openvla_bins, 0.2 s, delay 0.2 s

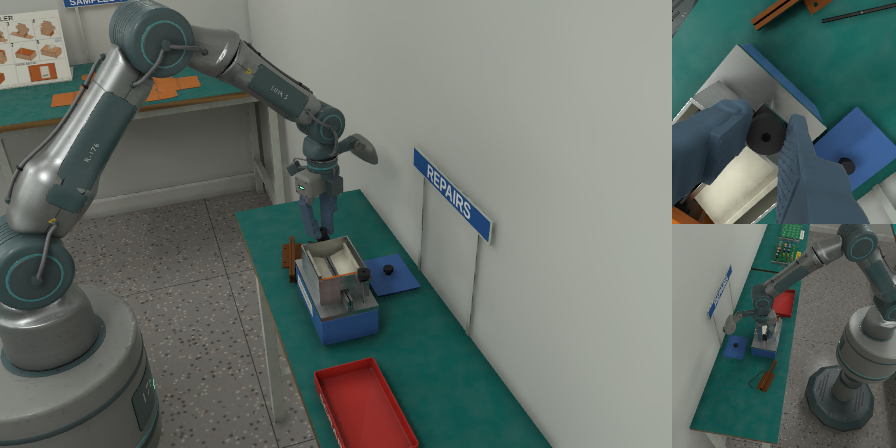R -23 9 1392, 3 85 53, 72 -39 58, 23. Base. Camera 898, -3 -85 -53

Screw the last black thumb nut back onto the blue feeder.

129 129 127 129 153 144 39 128 128 128
